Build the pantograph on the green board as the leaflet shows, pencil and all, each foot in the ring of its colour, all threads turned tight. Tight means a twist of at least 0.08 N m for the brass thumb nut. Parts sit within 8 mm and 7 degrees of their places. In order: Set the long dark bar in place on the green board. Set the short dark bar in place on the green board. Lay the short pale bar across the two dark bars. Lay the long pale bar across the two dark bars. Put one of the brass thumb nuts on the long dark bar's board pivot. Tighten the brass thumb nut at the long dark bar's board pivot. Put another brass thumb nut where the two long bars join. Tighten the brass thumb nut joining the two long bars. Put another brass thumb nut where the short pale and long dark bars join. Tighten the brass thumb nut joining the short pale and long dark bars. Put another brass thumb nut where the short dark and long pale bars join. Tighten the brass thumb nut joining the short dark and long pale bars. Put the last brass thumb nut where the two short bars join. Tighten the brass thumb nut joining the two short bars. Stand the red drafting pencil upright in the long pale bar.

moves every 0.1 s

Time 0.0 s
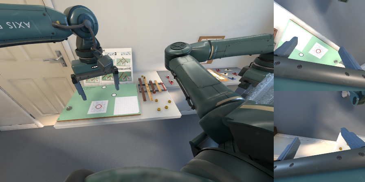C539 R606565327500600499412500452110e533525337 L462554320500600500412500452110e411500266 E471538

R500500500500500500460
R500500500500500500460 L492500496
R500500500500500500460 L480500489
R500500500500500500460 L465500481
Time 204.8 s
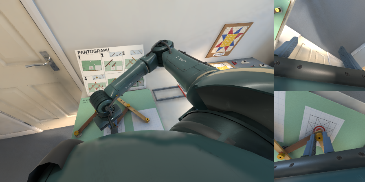C549 R466618298500600499426500432019e523544343 L363549256500600500418500443110e373516185 E465549

R500500500500557500500
R500500500500557500500
R500500500500557500500
R500500500500556500500e503508499
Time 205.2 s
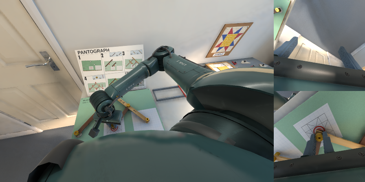C549 R466618298500600499401501512019e525549343 L363549256500600500418500443110e373516185 E465549

R500500500500556500500
R500500500500557500500
R500500500500558500500
R500500500500557500500
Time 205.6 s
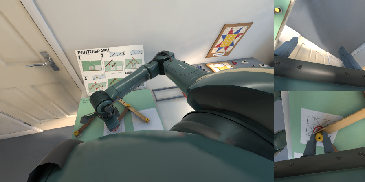C549 R466618298501600499453501588019e526554342 L363549256500600500418500443110e373516185 E465549

R500500500500557500500
R500500500500557500500
R500500499500557500500e503511497
R500500499500557500500
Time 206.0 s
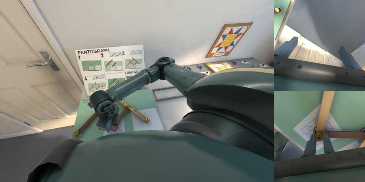C549 R466618298501600499536500593019e528560340 L363549256500600500418500443110e373516185 E465549

R500500500500556500500
R500500500500556500500
R500500500500557500500
R500500500500557500500
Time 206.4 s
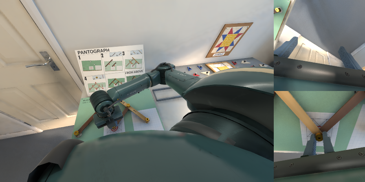C549 R467618298501600499594499534019e529566338 L363549256500600500418500443110e373516185 E465549

R500500499500557500500
R500500499500544500500e501509495
R500500500500522500500
hold
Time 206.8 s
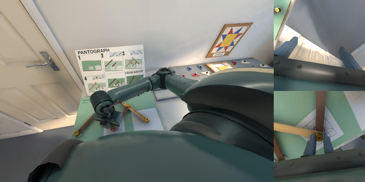C549 R467618298501600499597499475019e530570336 L363549256500600500418500443110e373516185 E465549

hold
hold
R500500500500500500510
hold
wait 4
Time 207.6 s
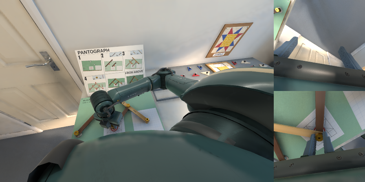C549 R466618298501600499596499473023e530570336 L363549256500600500418500443110e373516185 E465549

hold
hold
R500500500500487500500
R500500500500463500500
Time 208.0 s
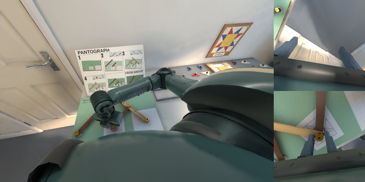C549 R466618298501600499598499481029e530570336 L363549256500600500418500443110e373516185 E465549

R500500500500448500500
R500500500500443500500
R500500500500442500500
R500500500500441500500
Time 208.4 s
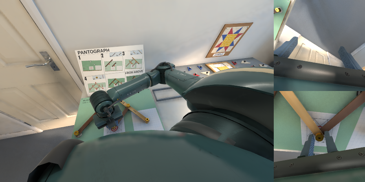C549 R466618298501600499587500549029e528564339 L363549256500600500418500443110e373516185 E465549

R500500500500441500500
R500499500500442500500
R500499500500442500500
R500500500500442500500
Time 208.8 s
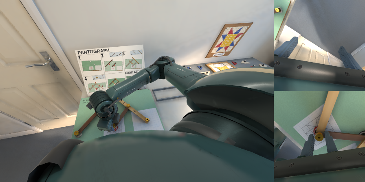C549 R466618298501600500507500600029e527558341 L363549256500600500418500443110e373516185 E465549

R500500500499442500500
R500500500499442500500e497485504
R500500500500442500500
R500500500500442500500
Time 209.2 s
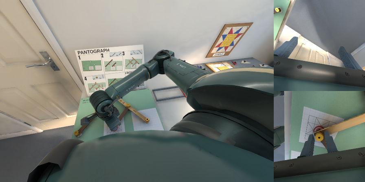C549 R466618298501600499428501569029e525552342 L363549256500600500418500443110e373516185 E465549

R500500500500442500500
R500500500500442500500
R500500500500442500500
R500500500500442500500
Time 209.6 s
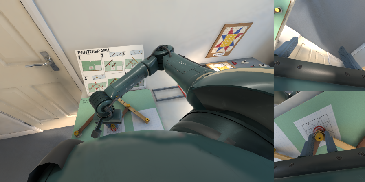C549 R466618298501600499401501490029e524547343 L363549256500600500418500443110e373516185 E465549

R500500500500455500500
R500500500500478500500
hold
hold
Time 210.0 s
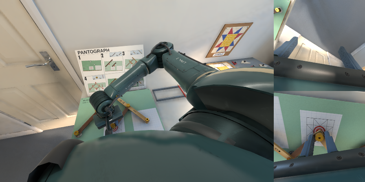C549 R466618298501600499413500451029e523545343 L363549256500600500418500443110e373516185 E465549

R500500500500500500472
hold
hold
hold
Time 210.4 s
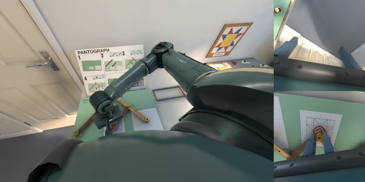C549 R466618298501600499413500450019e523545343 L363549256500600500418500443110e373516185 E465549

R500500500500504500500
R500500500500524500500
R500500500500544500500e503506500
R500500500500553500500
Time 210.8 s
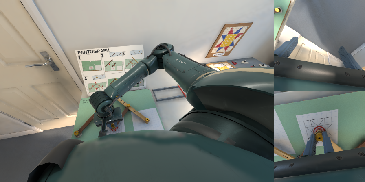C549 R466618298501600499404500473019e523546343 L363549256500600500418500443110e373516185 E465549

R500500500500555500500
R500500500500556500500
R500500500500556500500
R500500500500556500500
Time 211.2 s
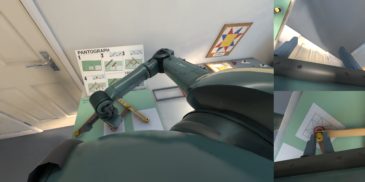C549 R466618298501600499421501561019e525552342 L363549256500600500418500443110e373516185 E465549

R500500500500556500500e503509498
R500500500500556500500
R500500500500556500500
R500500500500556500500
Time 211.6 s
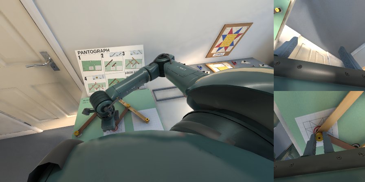C549 R466618298501600499493501600019e527557341 L363549256500600500418500443110e373516185 E465549

R500500500500556500500
R500500500500556500500
R500500500500556500500
R500500500500555500500e502511496
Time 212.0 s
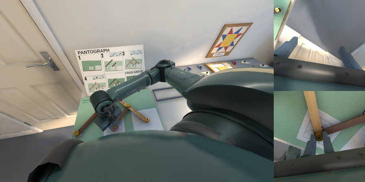C549 R466619298501600499570500571019e529563339 L363549256500600500418500443110e373516185 E465549

R500500500500555500500
R500500499500556500500
R500500499500556500500
R500500500500555500500
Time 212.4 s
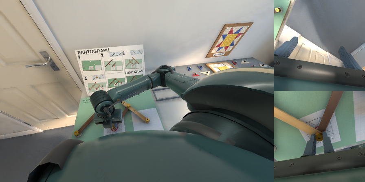C549 R466618298501600499600499496019e530569337 L363549256500600500418500443110e373516185 E465549

R500500500500552500500
R500500500500533500500
R499500501500514500500
hold
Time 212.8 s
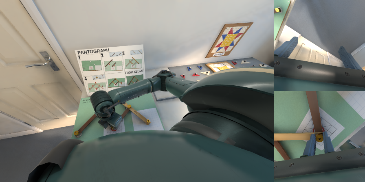C549 R467618297501600499586498449020e531573335 L363549256500600500418500443110e373516185 E465549

hold
R499500501500500500512
hold
hold
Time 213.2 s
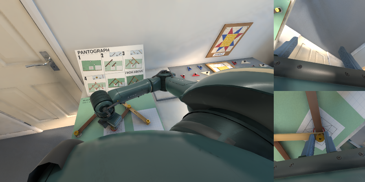C549 R467618298501600499586498449030e530573334 L363549256500600500418500443110e373516185 E465549

hold
R500500500
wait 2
R500486501
R504472503501500500494
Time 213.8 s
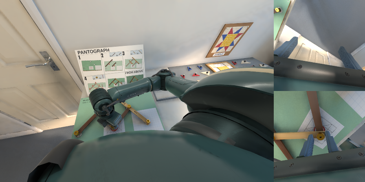C549 R467616298501600499586498449032e530572335 L363549256500600500418500443110e373516185 E465549

R517474516504497499500
R532484531507493497500e531478514
R542492541509491497500
R546497544510491497500
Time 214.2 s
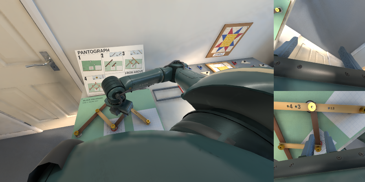C549 R481608312504599510591501458026e542564340 L363549256500600500418500443110e373516185 E465549

R548500545511490496500
R548500545511490496500
R547500545510490496500
R547499544510490496500
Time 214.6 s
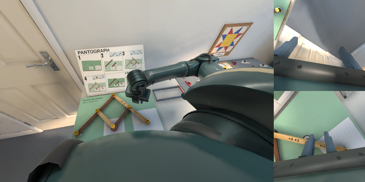C549 R502608332506596526596501473026e568554338 L363549256500600500418500443110e373516185 E465549

R549499542511490496500
R551500539511490497500
R554500534511490498500
R557500530512490498500
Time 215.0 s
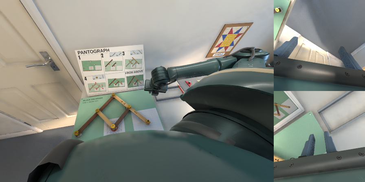C549 R525608348504590543599501488026e592543325 L363549256500600500418500443110e373516185 E465549

R558500525512490499500
R559500521511490500500
R560501518511491500500e529459447
R558501517511491500500e521467450
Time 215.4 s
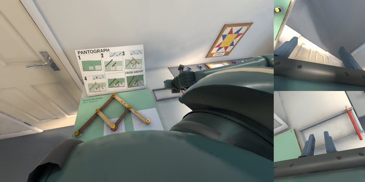C549 R548608356499583556600501501026e609525303 L363549256500600500418500443110e373516185 E465549

R549500514509492500500
R541500510507493500500e509486467
R537501509506494500500e511502464
R534503509507495501500e512518461
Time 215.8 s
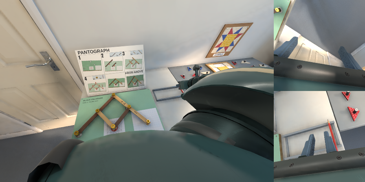C549 R570608362491575566599500513026e615519286 L363549256500600500418500443110e373516185 E465549

R532508509506495501500e510524465
R523515506504496500500e506528477
R510521503e504531487
R501517501e502524496
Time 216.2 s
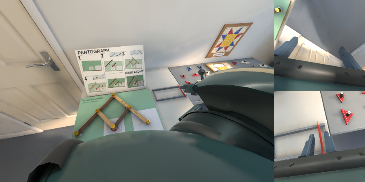C549 R577615364488571569598500518026e618531275 L363549256500600500418500443110e373516185 E465549

R499507500
R500501499
hold
R500500500
hold
